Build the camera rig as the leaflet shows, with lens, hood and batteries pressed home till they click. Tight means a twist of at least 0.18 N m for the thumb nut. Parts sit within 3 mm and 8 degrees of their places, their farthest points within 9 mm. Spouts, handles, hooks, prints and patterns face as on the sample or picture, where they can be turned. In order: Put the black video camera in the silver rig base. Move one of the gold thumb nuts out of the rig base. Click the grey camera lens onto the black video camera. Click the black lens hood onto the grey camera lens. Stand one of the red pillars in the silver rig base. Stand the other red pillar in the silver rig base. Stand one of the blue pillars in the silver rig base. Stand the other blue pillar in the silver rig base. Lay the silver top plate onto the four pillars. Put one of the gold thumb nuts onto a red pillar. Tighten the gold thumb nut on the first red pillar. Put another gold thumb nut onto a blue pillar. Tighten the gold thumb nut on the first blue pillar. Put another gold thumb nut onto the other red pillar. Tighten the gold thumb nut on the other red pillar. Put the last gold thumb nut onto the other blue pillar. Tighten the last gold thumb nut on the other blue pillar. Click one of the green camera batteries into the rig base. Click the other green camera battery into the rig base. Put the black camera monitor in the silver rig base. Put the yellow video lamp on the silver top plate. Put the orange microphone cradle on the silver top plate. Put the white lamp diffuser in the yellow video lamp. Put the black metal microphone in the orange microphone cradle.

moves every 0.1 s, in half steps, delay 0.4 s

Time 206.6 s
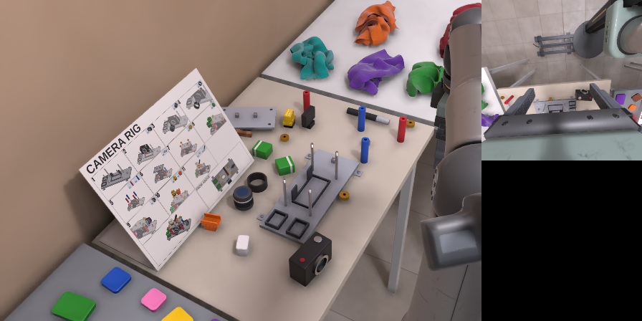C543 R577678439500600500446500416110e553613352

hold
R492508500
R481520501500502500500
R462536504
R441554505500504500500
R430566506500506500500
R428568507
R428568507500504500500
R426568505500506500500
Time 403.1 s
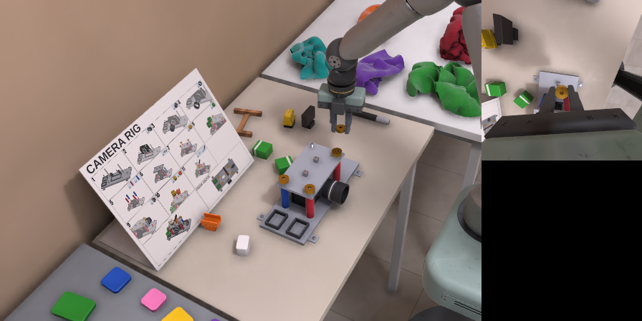C543 R536740529500600500599500485024e593623490

R471496484500454500500
R482508489500476500500
R491518495500492500500
R494514498
hold
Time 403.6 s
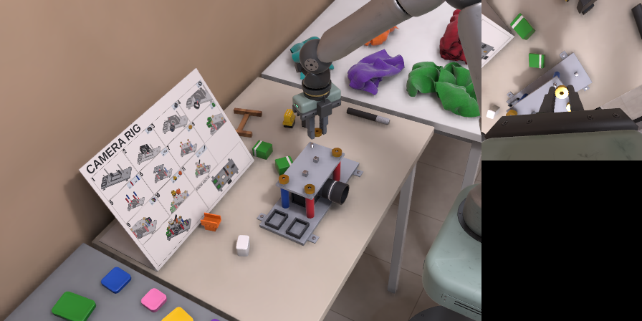C543 R522735521500600500585500553024e590624492

hold
hold
hold
R502508501
R502514501
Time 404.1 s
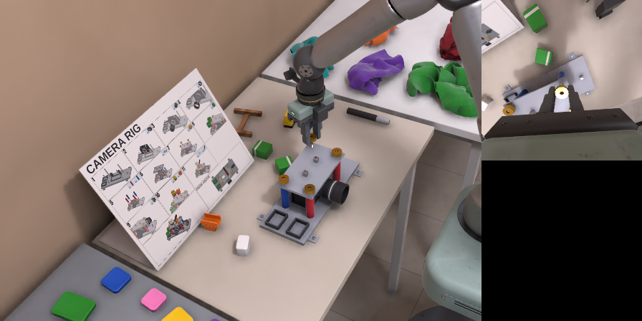C543 R520737520500600500580500559024e589626493

R500516500
R500514500
R500514500
R500512500500500500490
R500508500
hold
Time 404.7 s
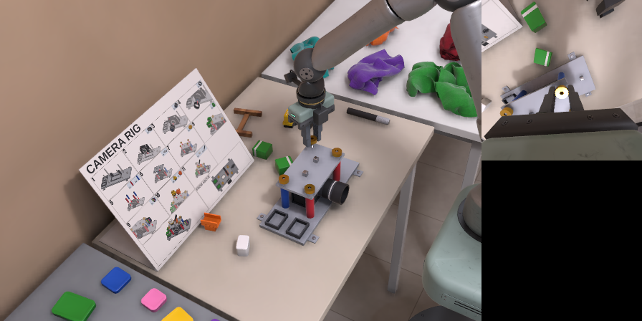C543 R520740520500600500580500559023e587627494

hold
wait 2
R501502502500532500500
R501502502500564500500
R502502501500584500500
R500502500500598500500
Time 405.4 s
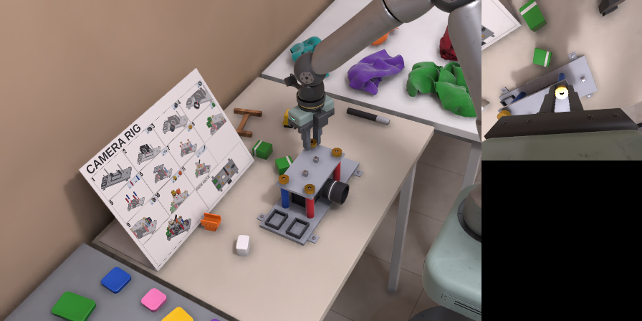C543 R520742520500600500580500559023e587627495

R500502500500604500500
R501502502500602500500
R501502502500602500500
R501502502500604500500
R499502502500604500500
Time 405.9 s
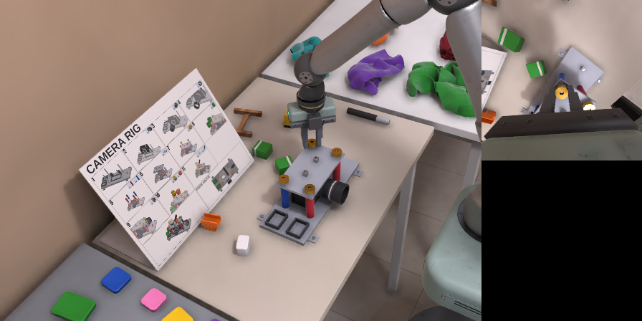C543 R520742520500600500600500493023e584626490

R499502502500604500500
R499502502500604500500
R499502502500604500500
R499502502500604500500
R499502502500604500500
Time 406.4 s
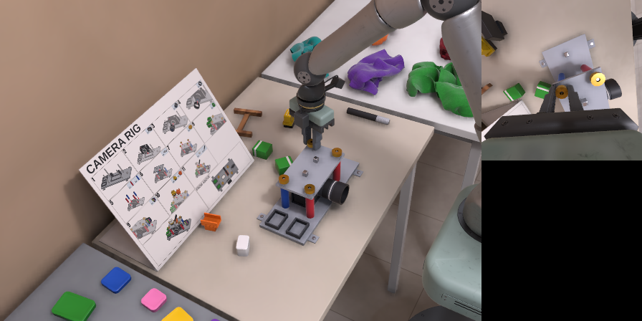C543 R520742520500600500550500413023e580625484

R499502502500604500500
R499502502500604500500
R501502502500602500500
R501502502500604500500
R501502502500604500500
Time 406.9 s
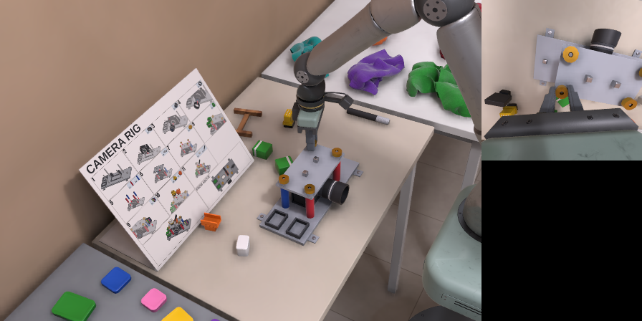C543 R520742520500600500455500411023e577625479

R501502502500604500500
R501502502500604500500
R501502502500604500500
R501502502500604500500
R501502502500602500500
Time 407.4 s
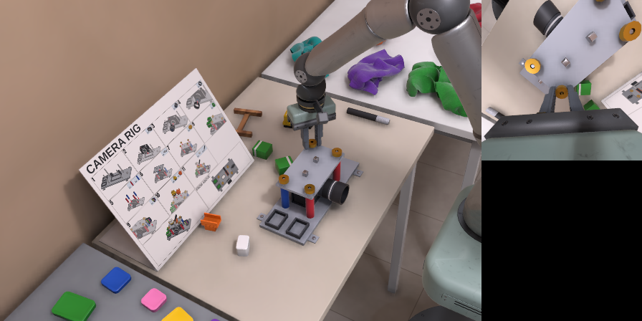C543 R520742520500600500401500488023e573626474

R501500502500602500500
R501500502500604500500
R501500502500604500500e475510468
R501500502500604500500
R501500502501604498500
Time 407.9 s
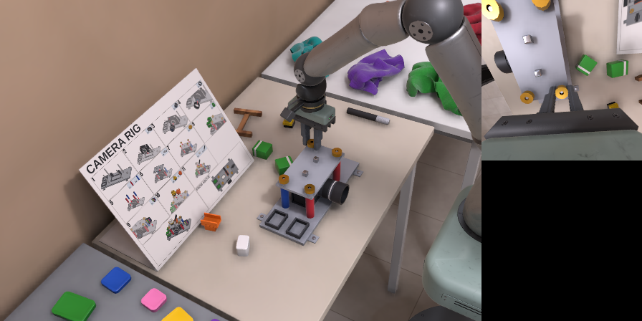C543 R520742520500600500435500576023e569627468

R501500502501602498500
R501500502500590500500
R501500502500574500510
R501500502500544500500
hold
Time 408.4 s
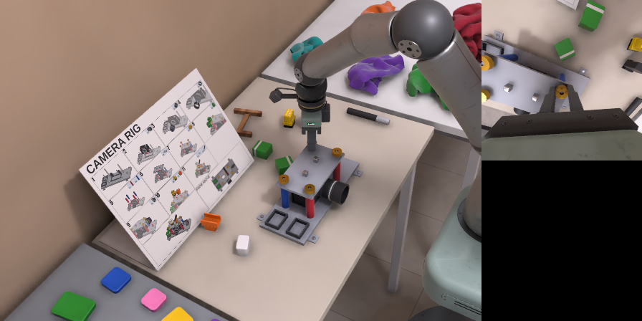C543 R520742520500600500528500596023e562630460

hold
hold
hold
hold
R500500500500468500500
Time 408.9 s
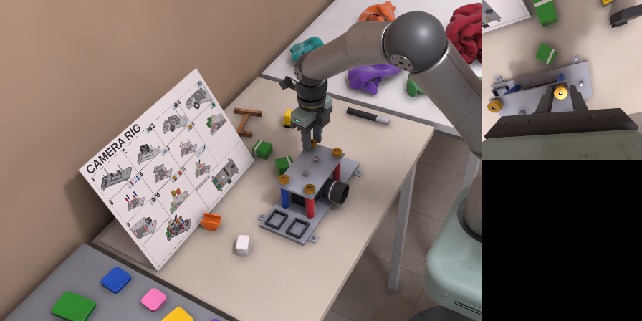C543 R520742520499600500567500575033e560632457

R500500500500434500500
R500500500500412500500
R500500500500400500500
R500500500500396500500
R500500500500394500500
R500500500500394500500
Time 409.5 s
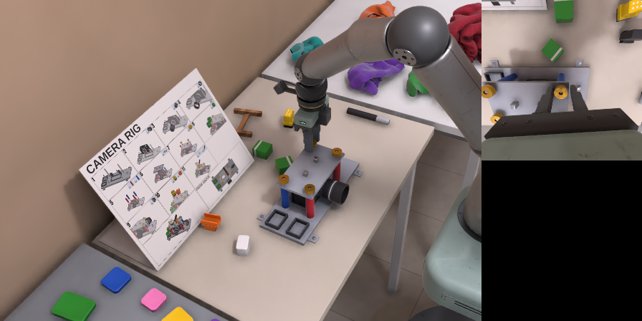C543 R520742520500600500530500596033e563630461

R500500500500394500500
R500500500500394500500
R500500500500394500500
R500500500500394500500
R500500500500394500500
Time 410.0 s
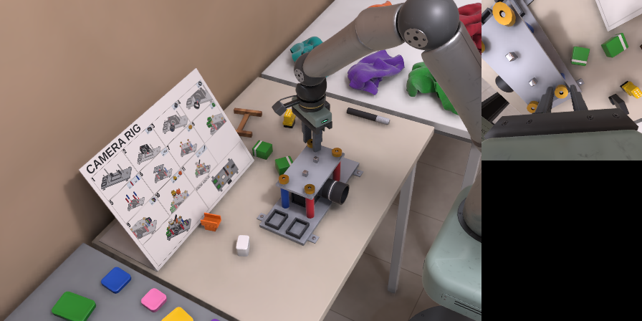C543 R520742520500600500435500576033e568627468

R500500500500394500500
R500500500500394500500
R500500500500394500500
R500500500500394500500
R500500500500394500500
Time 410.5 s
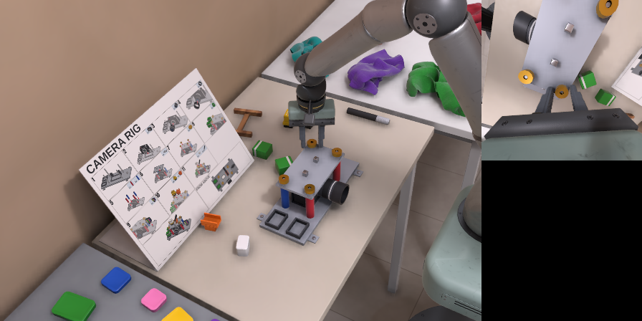C543 R520742520500600500401500483033e573626474

R500500500500394500500
R500500500500394500500
R500500500501394498500
R500500500501394498500
R500500500500394500500
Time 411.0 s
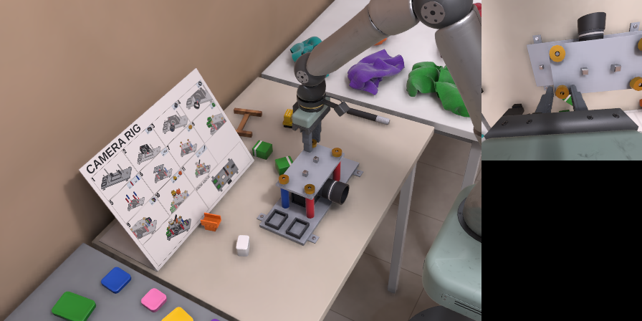C543 R520742520500600500462500407033e577625480

R500500500500394500500
R500500500500394500500
R500500500500394500500
R502500501500394500500
R500502500500396500500
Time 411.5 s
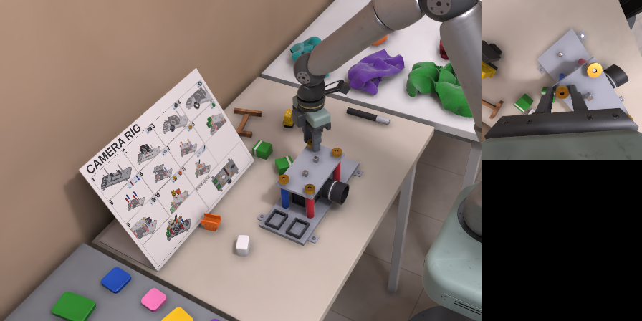C543 R520742520500600500559500419033e581626486

R500500500500394500500
R500500500500394500500
R500500500500396500500
R500500500500408500500
R500500500500426500467
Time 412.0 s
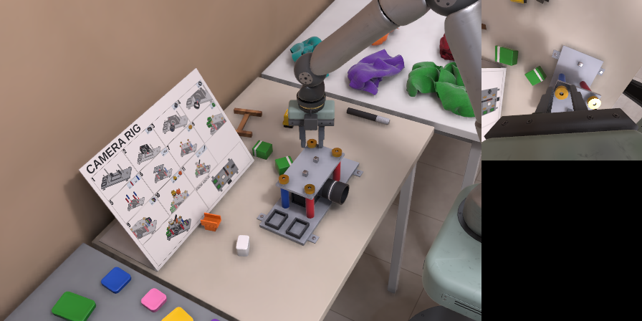C543 R520742520500600501600500508033e585626492

R500500500500456500500
hold
hold
hold
hold
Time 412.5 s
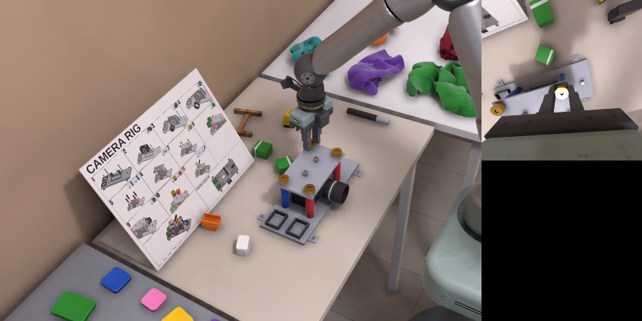C543 R520742520500600500567500574024e588628497

R502500501500532500500
R502500501500566500500
R502500501500590500500
R502500501498602499500
R502500501498608499500
R502500501500608500500
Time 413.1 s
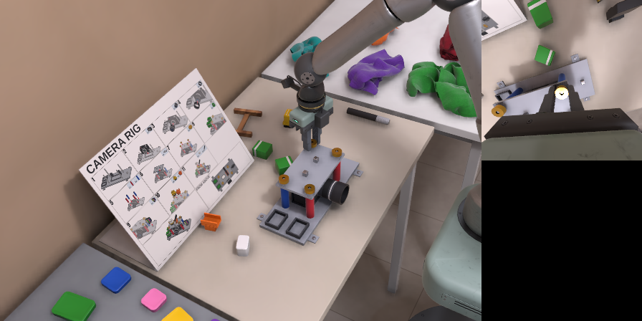C543 R520742520499600500582500557024e587627496

R500500500501608498500
R500500500501606498500
R500500500500606500500
R500500500500606500500
R500500500500606500500
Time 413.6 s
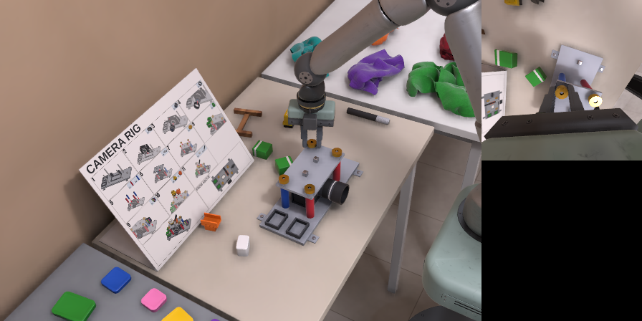C543 R520742520500600500592500461024e583626489

R499500502500606500500
R499500502500606500500
R499500502500606500500
R499500502500606500500
R499500502500606500500
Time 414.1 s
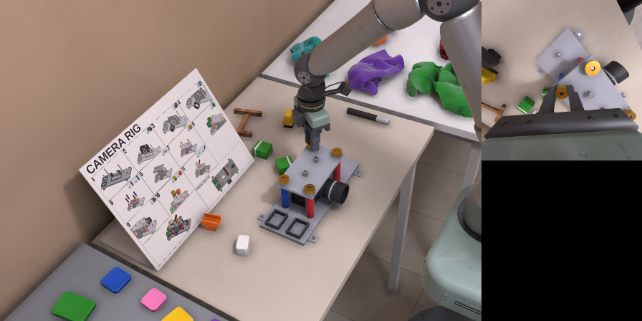C543 R520742520500600500516500401024e579625483

R499500502500606500500
R499500502500606500500e480504474
R499500502500606500500
R499500502500606500500
R501500502500606500500
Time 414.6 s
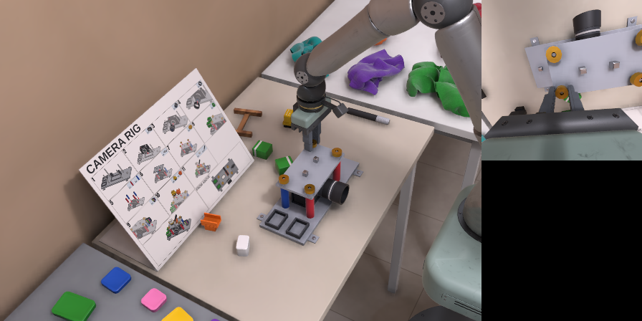C543 R520742519500600500424500435024e576625478

R501500502500608500500
R501500502500606500500
R501500502501606498500
R501500502501606498500
R501500502500606500500
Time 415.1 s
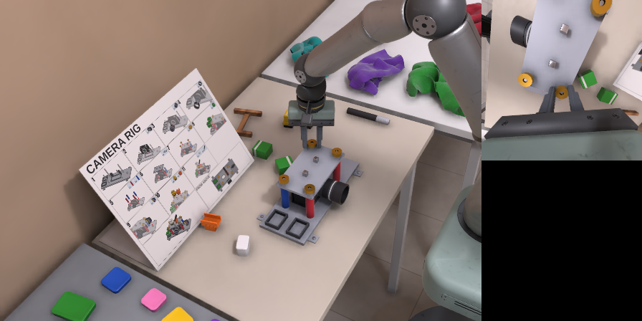C543 R520743519500600499405500531024e571626471

R501500502500606500500
R501500502501608498500
R501500502501608498500
R501500502502604501500
R501500502502592501500
